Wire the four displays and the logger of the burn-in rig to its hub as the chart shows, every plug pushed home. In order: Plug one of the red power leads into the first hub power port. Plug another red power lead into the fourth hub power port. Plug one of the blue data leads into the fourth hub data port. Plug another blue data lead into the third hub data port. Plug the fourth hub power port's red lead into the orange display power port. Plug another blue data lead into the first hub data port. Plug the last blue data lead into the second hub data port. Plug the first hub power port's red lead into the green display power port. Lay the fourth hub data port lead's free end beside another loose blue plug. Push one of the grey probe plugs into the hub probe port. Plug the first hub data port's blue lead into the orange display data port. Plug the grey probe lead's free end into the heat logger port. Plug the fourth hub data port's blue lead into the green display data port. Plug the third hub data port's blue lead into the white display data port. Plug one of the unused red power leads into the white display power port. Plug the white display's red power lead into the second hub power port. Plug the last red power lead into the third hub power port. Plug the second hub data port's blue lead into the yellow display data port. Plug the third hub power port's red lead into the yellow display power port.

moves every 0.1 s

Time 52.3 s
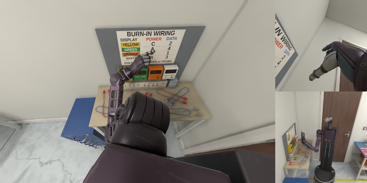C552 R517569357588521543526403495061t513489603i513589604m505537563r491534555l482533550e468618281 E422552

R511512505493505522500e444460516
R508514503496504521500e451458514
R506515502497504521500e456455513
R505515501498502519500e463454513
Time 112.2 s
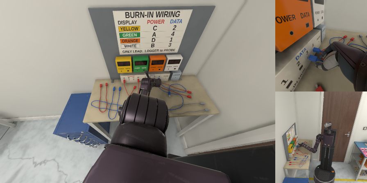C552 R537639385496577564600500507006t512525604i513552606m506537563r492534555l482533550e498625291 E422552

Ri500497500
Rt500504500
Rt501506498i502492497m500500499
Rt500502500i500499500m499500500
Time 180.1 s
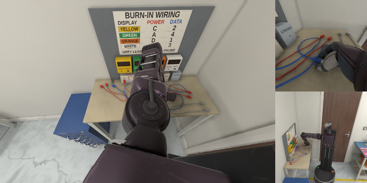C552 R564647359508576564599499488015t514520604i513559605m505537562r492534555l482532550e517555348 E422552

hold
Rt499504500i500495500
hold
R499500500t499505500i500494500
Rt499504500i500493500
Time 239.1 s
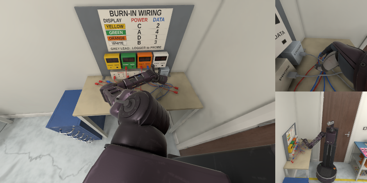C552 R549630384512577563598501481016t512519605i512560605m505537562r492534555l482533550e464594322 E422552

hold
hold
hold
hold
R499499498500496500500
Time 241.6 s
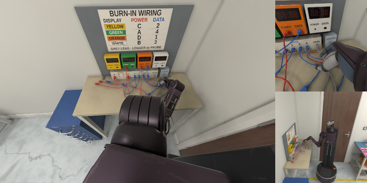C552 R539629373439574528542500591016t513519605i512560605m505537562r492534555l482533550e527623284 E422552

R494499495500480501500e543484492
R495500495500481501500e540482495
R494500496500481502500e537480499
R494499496501480502500e534478503
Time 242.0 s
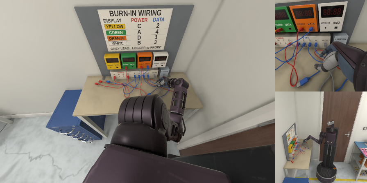C552 R536629370432573510515500599016t513519605i512560605m505537562r492534555l482533550e543615281 E422552

R494499496501480501500e531477506
R494500495500480500500e528476509
R493500495500481501500e524476512
R493501495500481501500e521477514
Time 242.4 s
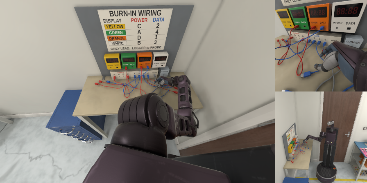C552 R534629368431572490486500599016t513519605i512560605m505537562r492534555l482533550e555606284 E422552

R493501496500481501500e518477518
R493503495500480501500e514478520
R493506495500481500500e510480522
R493515496500483500500e503486522
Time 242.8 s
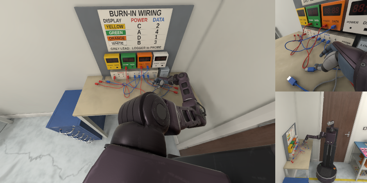C552 R531631365436571471459500591016t513519605i512560605m505537562r492534555l482533550e561597292 E422552

R494523496499486500500e498492522
R496524497499492500500e496496516
R498520499e497498510
R499512499e499499505
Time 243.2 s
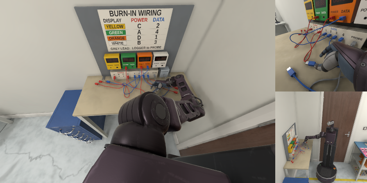C552 R530640364440570462447500585016t513519605i512560605m505537562r492534555l482533550e560595298 E422552

hold
hold
R499499499
hold
hold
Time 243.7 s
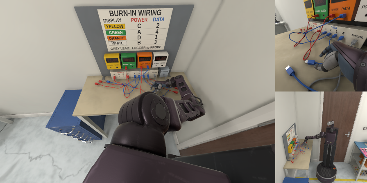C552 R530641364440570462447500585016t513519605i512560605m505537562r492534555l482533550e560594298 E422552

R494503496501499500500
R488508493501499499500
R485511492
R486512492500499499500
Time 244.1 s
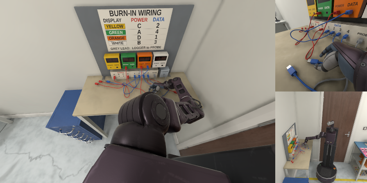C552 R526645362441571462446500584016t513519605i512560605m505537562r492534555l482533550e560596296 E422552

R490512494
R494510496
R497506498
hold
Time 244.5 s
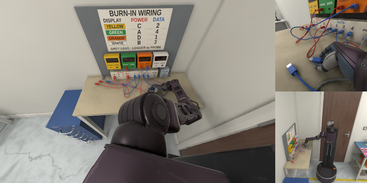C552 R524648361441571462446500584016t513519605i513559605m505537562r492534555l482533550e558598296 E422552

hold
Rt499505500i500496500
R499500499
Rt499505500i500495500
Rt499505500i500495500
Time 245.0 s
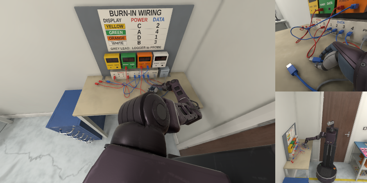C552 R524648361441571462446500584010t514524605i513556605m505537563r492534555l482533550e558598296 E422552

Rt499505500i500495500
Rt499505500i500495500
Rt499506500i500494500
Rt499505499i500495499
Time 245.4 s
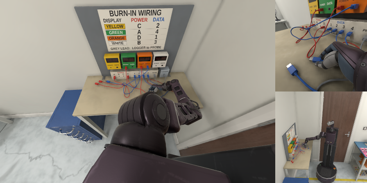C552 R524648361441571462446500584005t513527606i513553606m505537563r492534555l482533550e558598296 E422552

Rt500515495i502486495m500500498r500500498l501500499
Rt501522491i504478491m500500497l501500498
Rt502525490i505477490r500500497
Ri504477490m500500497l501500498
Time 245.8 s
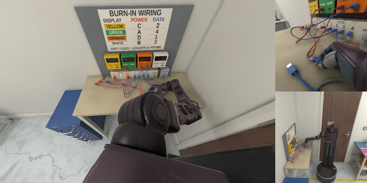C552 R524648361441571462446500584003t514528605i513551606m505537560r492534553l482533548e558598296 E422552

R499500499t501522491i504479491r500500498l501500498
Rt501524490i504477490m500500497r500500498
R499495499t501521492i503480492r500500498l500500498
R499486499t500514495i502486495m500500497r500500498l500500498
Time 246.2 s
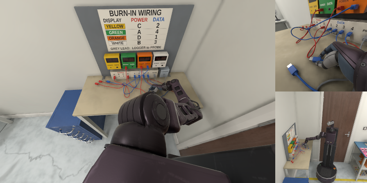C552 R524647360441571462446500584003t513529605i515551606m505537557r492534551l483533545e559598295 E422552

R499474499t500512496i500488496r500500498
R499462499t501512496m500500498r500500498l500501498
R497460500500504500500m500500498r500501498
R495466501500510501500t501515495i502486495m500500498
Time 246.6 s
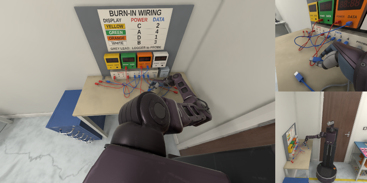C552 R524632361440572464449500586004t512528605i513552606m505537554r492534548l482534543e564593292 E422552

R494475502500516501500t502517494i503483494m500501498l500501499e504501480
R494485503500518500500t501515495i502486495r499501499e498510479
R493491504501519500500t501512496i502488496e493515480
R493493504501520501500e494514481
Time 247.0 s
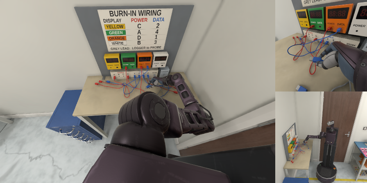C552 R521627363433572482473500596004t512528605i513552606m505538553r491535547l482535543e564596284 E422552

R492494504500520501500r500501499e496509482
R492494503500519500500e498505485
R492494503500519500500
R492494503500519500500
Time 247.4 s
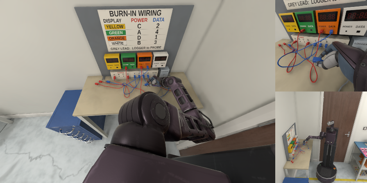C552 R519624366430572501501500600004t512528605i513552606m505538553r491536547l482535542e563599277 E422552

R491494504500519500500
R491494504501519500500
R491494504501519500500
R491494505500519500500e481520498
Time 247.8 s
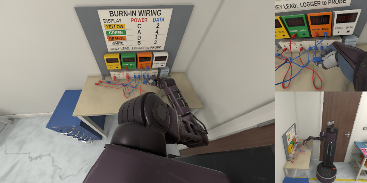C552 R515622368433571520528499596004t512528605i513552606m505538553r491536547l482535542e558604273 E422552

R490493505500519500500e477521501
R490494505500520500500e472524503
R490494506500520500500t502515495i503486495
R489493506500520500500t502517494i503484494
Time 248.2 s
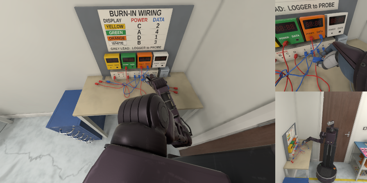C552 R512619371441571538554500584004t512528605i514552606m505538553r491536547l482535542e547613274 E422552

R489493506500519500500t502519493i503481493
R489494506500519500500t503521492i503479492
R488493507500519500500t503523491i503478490
R487493508501519499500t504524490i505477489
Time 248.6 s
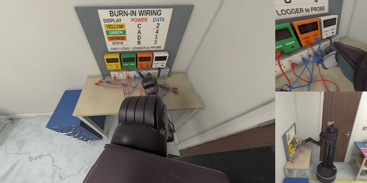C552 R508616375453571553575500566004t512528605i513551606m505538552r491536547l482535542e532621280 E422552

R488492509502518499500e433517515
R490493506501515500500i504477490e398515510
R490497504499512500500e403505508
R488499504498512499500e429495508
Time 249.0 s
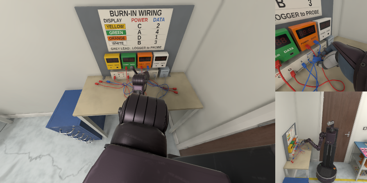C552 R506614378465570562587500549003t512529605i515551606m505538553r491536547l482535542e499626285 E422552

R488497507499515499500e440489510
R487495509500517499500e436483511
R484496511500519499500e437477512
R481496513500519500500e442471513
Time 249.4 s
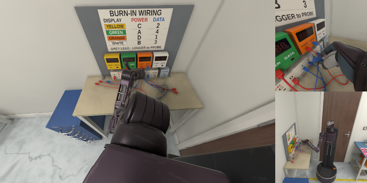C552 R500612382482571569597500525003t512529604i515551606m505538553r491536547l482535542e474619289 E422552

R479495516500519500500e449468514
R478495519500518499500e462470517
R478500522500515499500
R481505522501511499500t505520492i502479491
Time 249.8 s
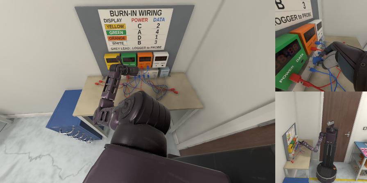C552 R492612391499571571600500502003t512529604i515551606m505538553r491536547l482535542e458608296 E422552

R489509516t505514496i500486495
R496511510t505512497i501488496
Rt503512496
R501502500t501512496
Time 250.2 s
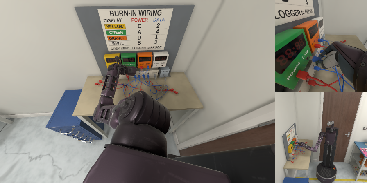C552 R490615395501570571600499499004t515528605i513552606m505538552r491536547l482535542e458606299 E422552

hold
hold
hold
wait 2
R501500498
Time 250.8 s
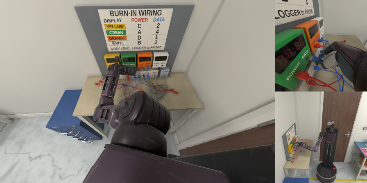C552 R491615395501570571600499499004t515528605i514552606m505538552r491536547l482535542e458607299 E422552

hold
Rt499512496
hold
R500499499
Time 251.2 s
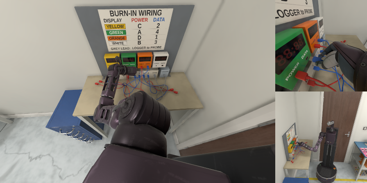C552 R491616395501570571600499499004t513528605i514551606m505538552r491536547l482535542e458607299 E422552

R500499500498500500500
R500498502493499499500
R499498504492499498500
R499498505
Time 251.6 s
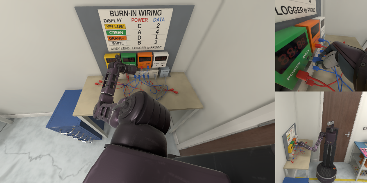C552 R490616396502576565600498500004t513528605i514551606m505538552r491536547l482535542e457605302 E422552

R499499505
R499499506
R499499505
hold
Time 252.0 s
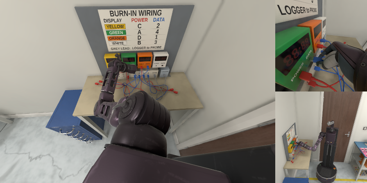C552 R490615398502576565600497500004t511529604i513552606m505538553r491536547l482535542e458604304 E422552

Rt504514496i502485495
Rt505516495i502483494
Rt505518494i503481493
Rt505519493i503479492
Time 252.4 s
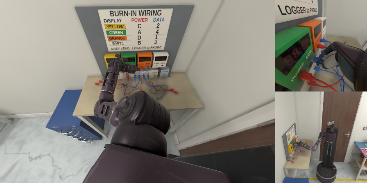C552 R490615398502576565600497500003t511529604i513552606m505538552r491536547l482535542e458604304 E422552

R500500500t505522491i504476490
R500500498t506522491i505475489
R500500496
R500499494
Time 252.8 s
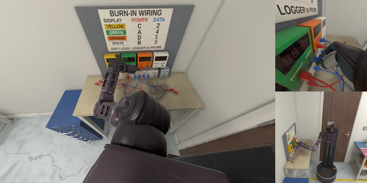C552 R490615397502576565600498500003t514529605i513552606m505538552r491536547l482535542e458604303 E422552

R501499494t503518493i504481492
Rt501512496i502487496
Rt500511497i501488496
hold
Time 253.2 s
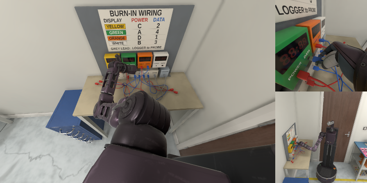C552 R491615396502576565600498500004t514528605i514552606m505538552r491536547l482535542e458604302 E422552

hold
hold
R499499499499503500500
R498499500499505500500
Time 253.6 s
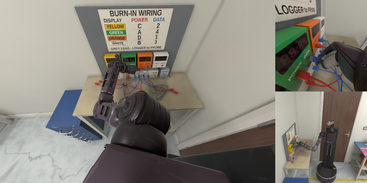C552 R490615396503576565600498498004t513528605i514552606m505538552r491536547l482535542e457604303 E422552

R498499501
R499499503
R500499503
R499499503
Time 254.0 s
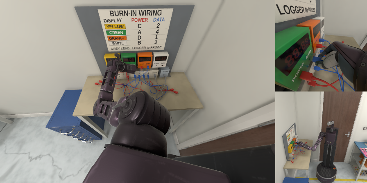C552 R490615398504576564600498496004t513528605i514552606m505538552r491536547l482535542e457603305 E422552

R499499502
hold
Rt503514495i502485495
Rt503516494i502483494
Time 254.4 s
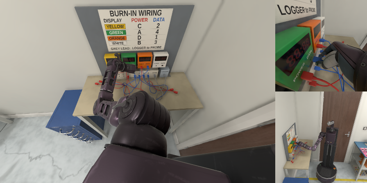C552 R490615398505576564600498496004t513529605i513552606m505538552r491536547l482535542e457602305 E422552

Rt503521492i503478491
R500499501t504529486i506471485
R499499503t505532484i506467482e496494504
R498500504t505531484i505467481e494492504
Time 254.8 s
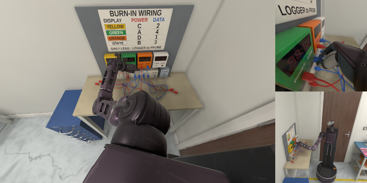C552 R490615399505576564600498496003t512530604i513552606m505538552r491536547l482535542e456602306 E422552

R497500504i506467482e495492504
R497500505i507468482e498495504
R498500505500500500500e500497505
R497500505e501498505
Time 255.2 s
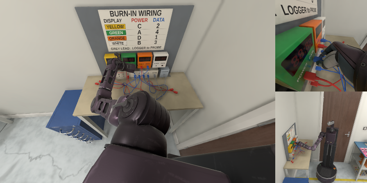C552 R489615400505577564600497495002t512530604i513552606m505538552r491536547l482535542e455599307 E422552

R497500506e501497505
R497500507
R496501508
R496501509
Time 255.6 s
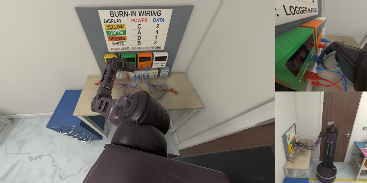C552 R489615402505577564600497495001t510532604i513554606m505538552r491536547l482535542e455599309 E422552

R496501509t508528486
R496501508
hold
hold
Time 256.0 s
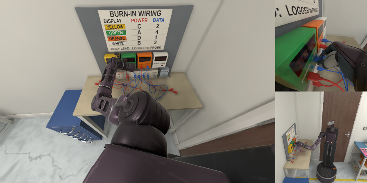C552 R488615403505577564600497495001t510532604i513554606m505538552r491536547l482535542e455598310 E422552

R498501502500499500500t507521491i505473488
R500500499500500500500t502507498i501490498
Rt500499500i500501500
R500498499t500497500i500503500
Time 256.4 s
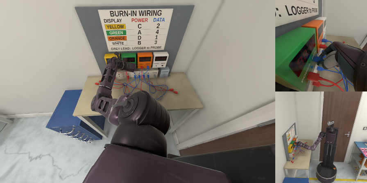C552 R489615402506577564600497495004t510530604i512556607m505538552r491536547l482535542e455598309 E422552

R500489494t500495500i500505500
R503482486500498500500t502489500i500507499m500499504r500500503l500499501
R511486473500493501500i500503499m500498506r500499503l500499504
R520495464501487501500t502494500i500500499m500500505r500498506
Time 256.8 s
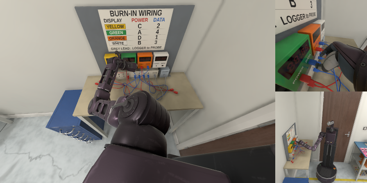C552 R492610394500577564600499502016t511521604i512561606m505537557r492535549l482534545e453599304 E422552

R524503464502483501500i500498500m500500505r500499503l500499505
R523507469502481500500m500500502
R520508475501480500500m500500502r500500502l501499503
R517508478501480500500m500500502e530528482
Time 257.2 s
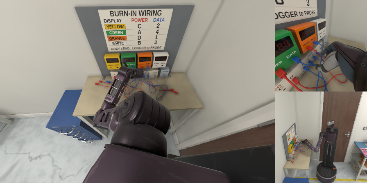C552 R500613382482575563596499529016t512520604i512560606m505537560r492534553l482533549e458609293 E422552

R515508480501480501500e534528485
R514507481501480501500r500500502e537525487
R513507483501480501500m500500501e539522488
R512506485501480501500
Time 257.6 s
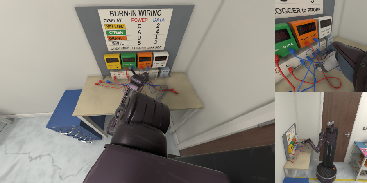C552 R505616375464574557584499555016t512520604i512560606m505537562r492534555l482532550e473620286 E422552

R511506485500480501500
R511505486500480501500e547515489
R510505487501480501500e568514482
R510505487501480501500e578510478
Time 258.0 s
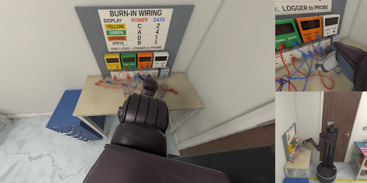C552 R509618369449574545565499576016t512520604i512560606m505537562r492534555l482532550e494626281 E422552

R510506487500480501500e576502478
R509506488500480501500e568494481
R508506489500480502500e550491487
R508506489500480502500e532493494
